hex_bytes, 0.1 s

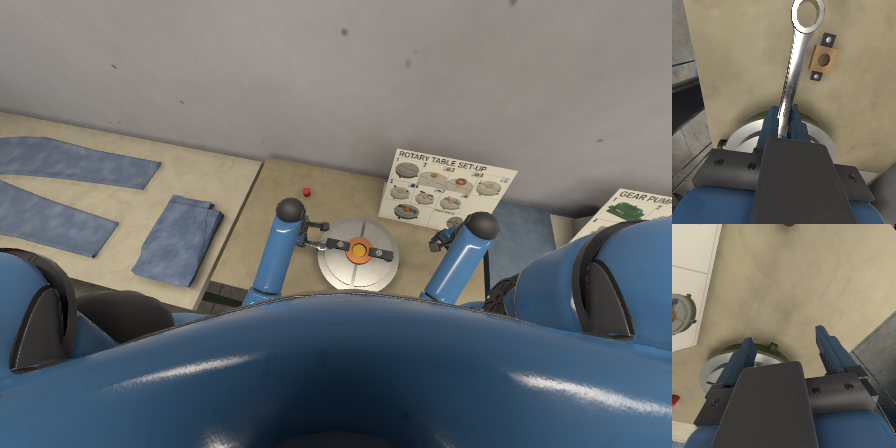R 362 734 233, -1 100 0, 45 0 -89, 86. L -121 755 286, 0 100 0, 23 0 97, 18. Base. Camera 890, 0 91 42, 100 0 0

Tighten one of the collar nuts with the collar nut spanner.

8B68A78218028026110A677385181E8017FB80FFEE800800800
